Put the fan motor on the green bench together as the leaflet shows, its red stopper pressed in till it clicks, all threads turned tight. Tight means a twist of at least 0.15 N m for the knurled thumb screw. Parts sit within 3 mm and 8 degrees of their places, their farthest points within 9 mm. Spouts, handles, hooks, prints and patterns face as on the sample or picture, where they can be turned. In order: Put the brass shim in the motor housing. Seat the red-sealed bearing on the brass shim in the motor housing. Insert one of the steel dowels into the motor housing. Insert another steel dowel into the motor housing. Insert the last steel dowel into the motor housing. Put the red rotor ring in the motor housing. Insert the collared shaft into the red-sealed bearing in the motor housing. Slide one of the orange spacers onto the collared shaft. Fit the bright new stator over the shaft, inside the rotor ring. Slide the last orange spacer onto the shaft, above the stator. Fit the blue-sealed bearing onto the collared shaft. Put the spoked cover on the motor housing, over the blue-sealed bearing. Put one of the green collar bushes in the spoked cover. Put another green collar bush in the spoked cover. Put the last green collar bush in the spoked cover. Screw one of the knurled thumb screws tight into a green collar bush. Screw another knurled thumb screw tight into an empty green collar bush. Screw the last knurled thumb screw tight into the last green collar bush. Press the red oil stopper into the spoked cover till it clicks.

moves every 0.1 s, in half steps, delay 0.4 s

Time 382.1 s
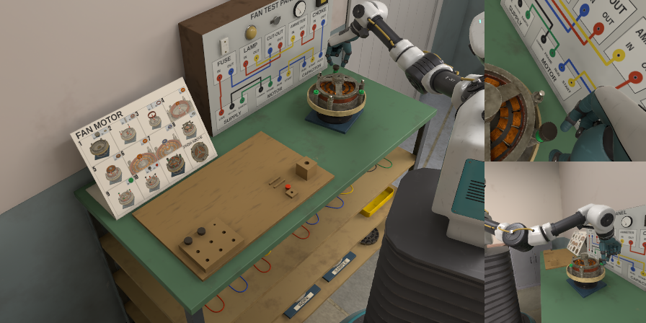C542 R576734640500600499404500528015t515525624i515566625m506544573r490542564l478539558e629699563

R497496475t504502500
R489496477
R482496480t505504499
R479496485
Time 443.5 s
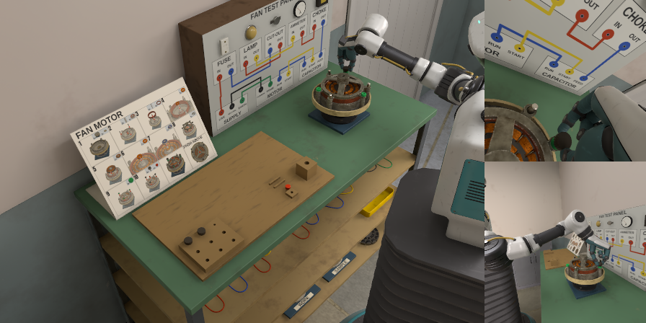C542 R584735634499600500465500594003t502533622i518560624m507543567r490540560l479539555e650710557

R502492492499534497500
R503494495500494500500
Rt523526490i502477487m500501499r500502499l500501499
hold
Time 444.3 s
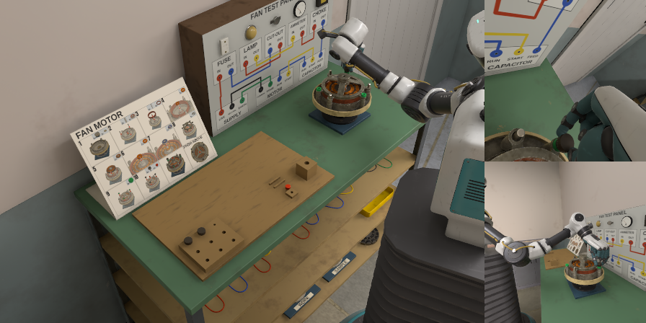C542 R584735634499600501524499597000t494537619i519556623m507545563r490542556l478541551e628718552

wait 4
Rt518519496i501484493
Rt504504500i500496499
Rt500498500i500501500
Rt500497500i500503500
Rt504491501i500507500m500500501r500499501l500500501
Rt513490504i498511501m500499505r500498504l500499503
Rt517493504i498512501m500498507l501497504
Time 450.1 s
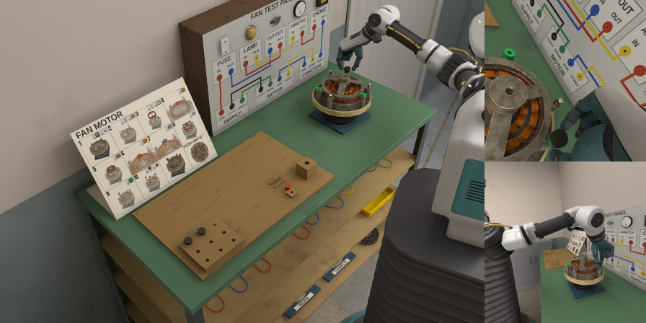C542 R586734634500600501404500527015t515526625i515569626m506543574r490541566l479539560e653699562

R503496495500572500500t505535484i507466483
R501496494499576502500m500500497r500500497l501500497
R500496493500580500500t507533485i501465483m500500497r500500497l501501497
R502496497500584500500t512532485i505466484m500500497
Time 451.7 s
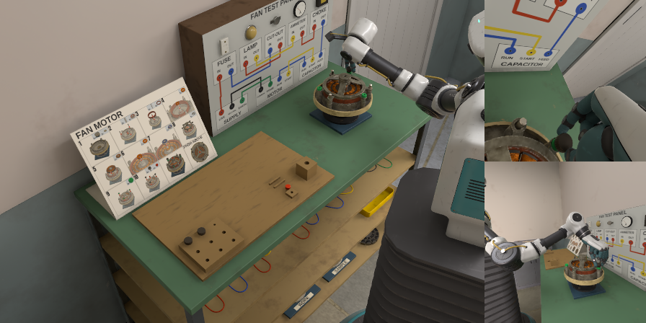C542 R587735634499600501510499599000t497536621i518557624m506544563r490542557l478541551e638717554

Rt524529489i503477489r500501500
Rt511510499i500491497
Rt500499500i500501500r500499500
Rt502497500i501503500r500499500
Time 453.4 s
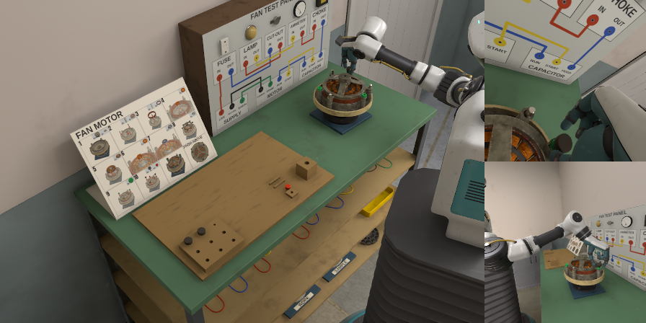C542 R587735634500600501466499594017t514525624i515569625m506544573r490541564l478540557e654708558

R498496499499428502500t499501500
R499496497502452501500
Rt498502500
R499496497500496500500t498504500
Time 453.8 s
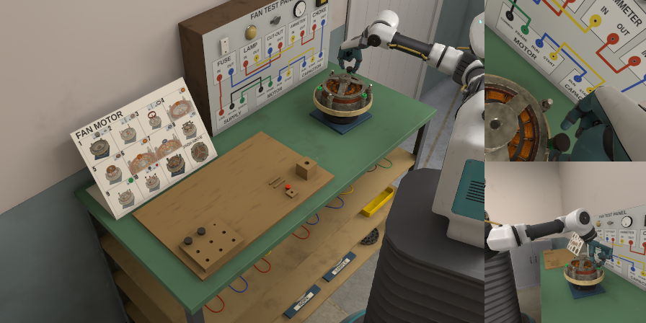C542 R587735634500600501420500560016t516525624i515569625m506544574r490541566l479540559e661696561

R499496497t497504500
Rt497504499
Rt497505499
hold
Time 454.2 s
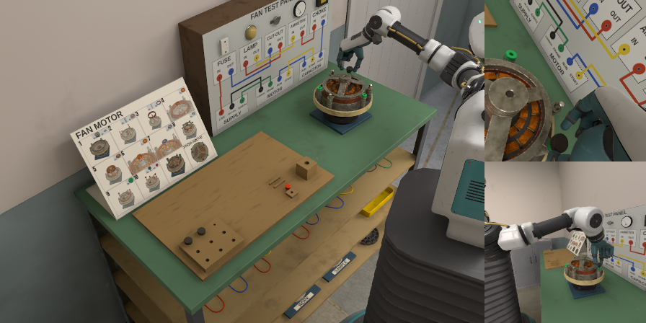C542 R587735634499600502404499529018t517523625i515569625m506544574r490540566l478539559e655698562

Rt497505499
Rt497506499
hold
Rt497506498
Rt497506498
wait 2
R498490499t498507499
R498480499
R498468499
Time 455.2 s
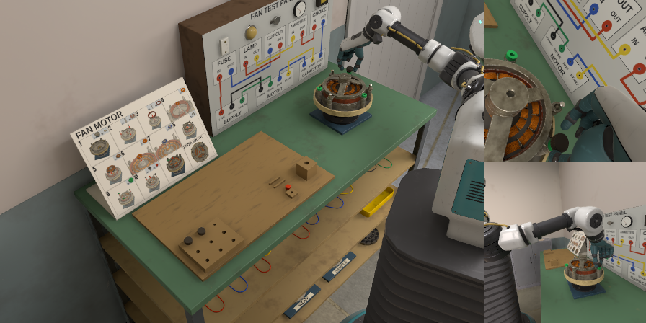C542 R587735633499600501404499529017t515524625i515569625m506544574r490540566l478539559e654698562

R499460497
R499462494
R500474496t501499500
R502486497t502496501
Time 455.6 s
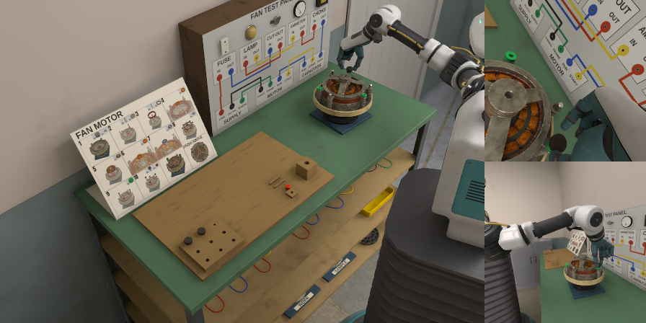C542 R587733634499600501404499529017t514524625i515569625m506544574r490540566l478539559e654698562

Rt502495501
hold
hold
R508502495
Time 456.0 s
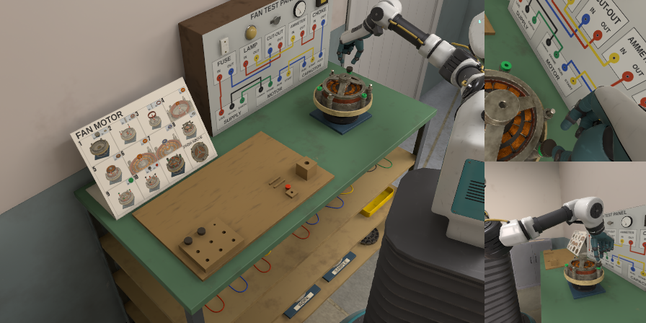C542 R586727634499600501404499529011t514530624i515569625m506544574r490540566l478539559e654696563

R510510495498500499500
R510520495
R505524496
R502524497
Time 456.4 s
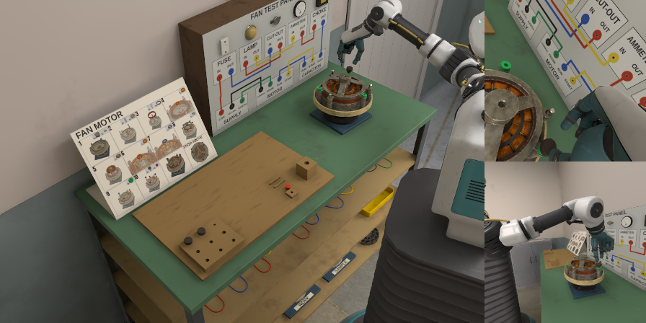C542 R587727634499600501404499529015t515526624i515569625m506544574r490540566l478539559e654696563

R500518496
R500510496
hold
hold
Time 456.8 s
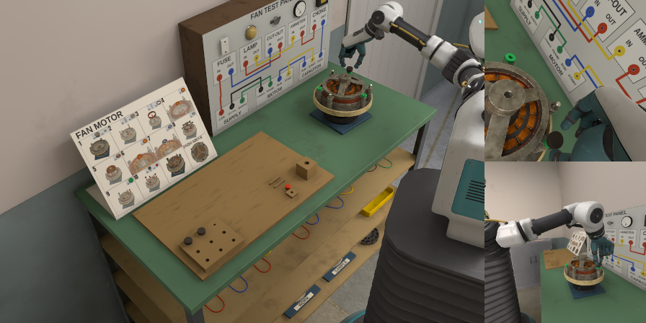C542 R588732634500600500404500529015t515526624i515569625m506544574r490540566l478539559e656696562

hold
R502496497t500505500i500495500
R503496495
Rt500505500i500494500
R503494495500504500500t500504500i500499500
R502496497500530500500t500505499i501492498
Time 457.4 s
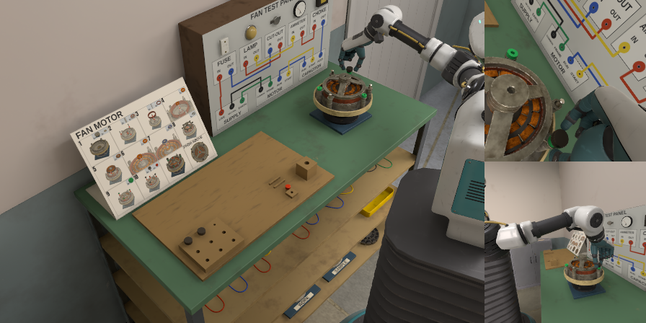C542 R588735633500600500404500529015t515526624i515569625m506544574r490540566l478539559e656697562

R502496497501556498500t501518494i503480493m500500498r500501498l501501498
R501496494500570500500t504529487i506469486m500500497r500500497
R501494494500574500500t506533485i507466484m500500497r500500497l501500497
R502494497500576500500i507466484m500500497r500500497l500500498
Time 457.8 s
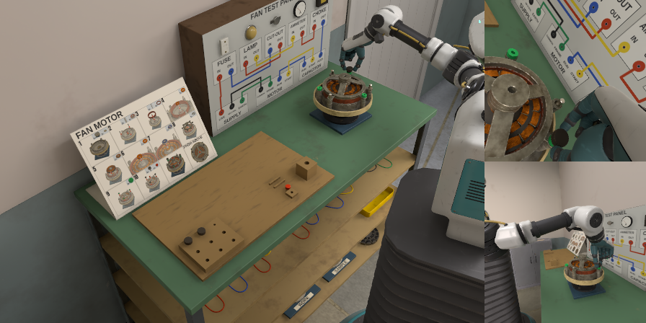C542 R588735633500600500404500529010t515530625i515566626m506544574r490540566l478539559e657696562

R502494497502582501500t512531486m500500497r500500497l500500498
R504494498502586501500t514532485m500500497r500500497l500500498
R507494497501588498500t516533485m500500497r500500497l501501498
R503494495498578499500
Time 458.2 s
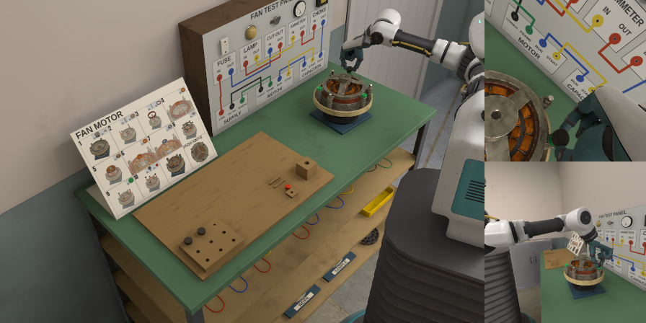C542 R588735633500600500426500567006t509533623i515563625m506544571r490540563l479540557e665693561

R502494492499556497500t519532485i505470485m500500497r500501497l500501498
R502494492501540498500t523532485m500500497l500500498
R504492493499532497500
R502492492498530499500t526532485i504472486m500501498r500501499l500501499
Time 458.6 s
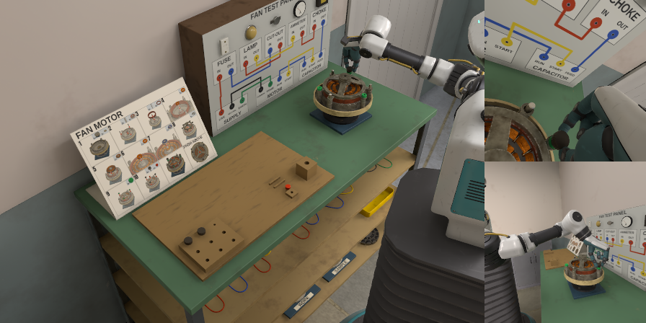C542 R588735633499600500467499594004t505534623i516561625m507544568r490540560l479540555e655707558

R501492494498530499500
R500494496500498500500t528532484r499501499l500501499
hold
hold
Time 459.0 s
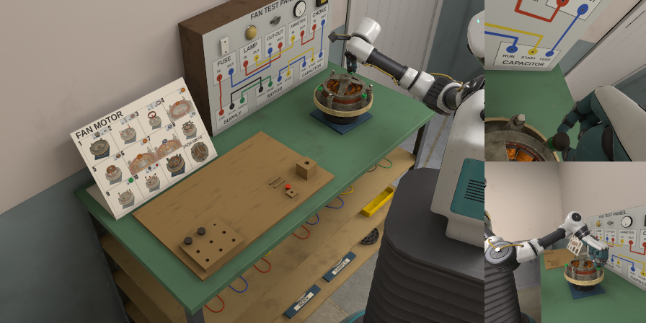C542 R588735634499600501506499600001t501535622i518559624m507544564r490541557l479541552e643715555

hold
hold
hold
hold
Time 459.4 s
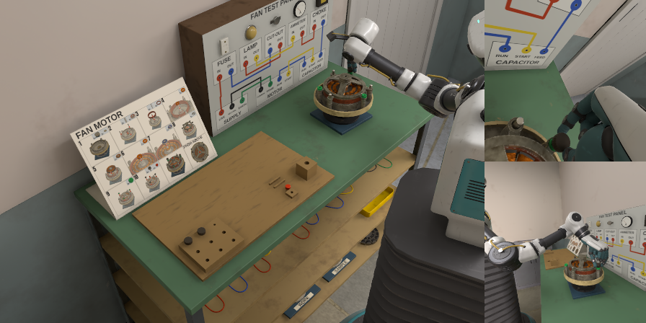C542 R589735633499600501509499600002t501535621i518558624m507545563r490542556l478542551e642716555

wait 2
Rt522531487i503475488r500501500
Rt513514497i501489496
Rt500499500i500501500r500499500
Rt500497500i499502500r500499500
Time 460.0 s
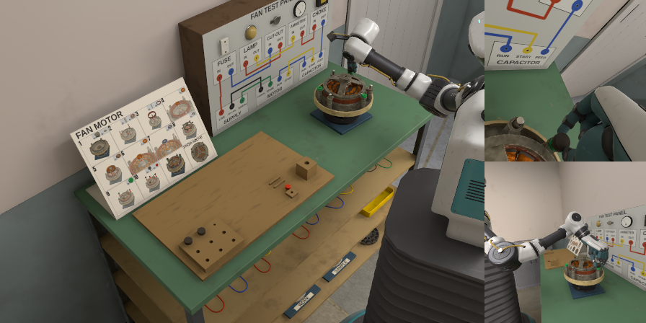C542 R589735634499600501509499600002t501535621i517558624m507545563r490542556l478542551e641716555

Rt501495500i499504500
R502496497t508491501i499508500m500499504r500499502l500499501
Rt513491502i498509500m500498507r500499506l501498505
Rt513494503i498506501m500498507r500499505l500499504
Rt508499502i499501501m500500506l500499503
R501496498500472500500i499498500m500501504r500500502l500500502
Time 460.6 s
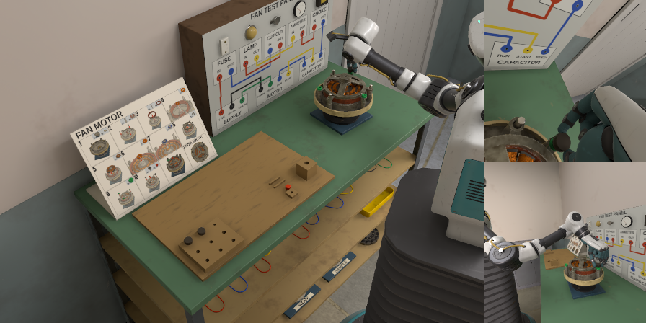C542 R588735633499600501509499600006t499532621i518562625m507545563r490541556l478542551e641716555

R501496498500436500500t501502500m500500502r500500502
R504496498501410498500t501501500m500500502r500500502l500500502
R502494497500404500500r500500502
R500494496501408503500r500500502l500500502
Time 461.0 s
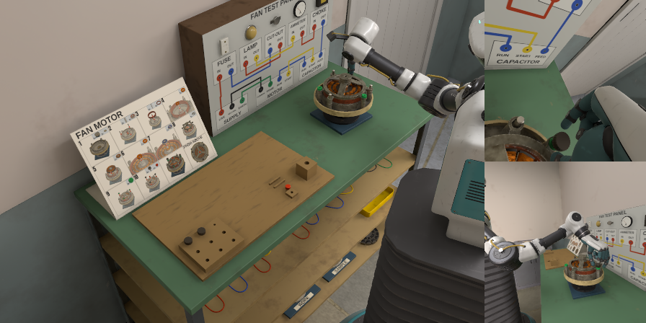C542 R589735633499600501509500600018t513523624i516570626m507543571r490540561l478540555e640716555

R498492496501418503500t500501500r500500502
R498494499500426500500l501500501
R498496499500428500500
R499498497500426500500l501499501
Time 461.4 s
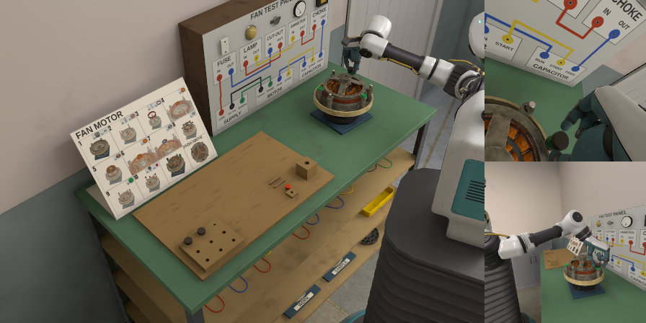C542 R589735634501600500457500590016t515525624i515568625m507543574r490540564l478540557e660702559

R499496497502436501500
R498496496502464501500
hold
R503496495500498500500
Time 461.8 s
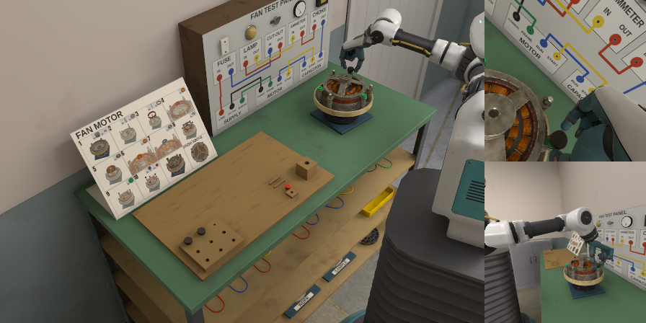C542 R589735634500600500420500560015t515525624i515568625m507543574r490540566l478540559e663693561

hold
hold
R504494493t500504500i500497500
R506494490t500505500i500496500
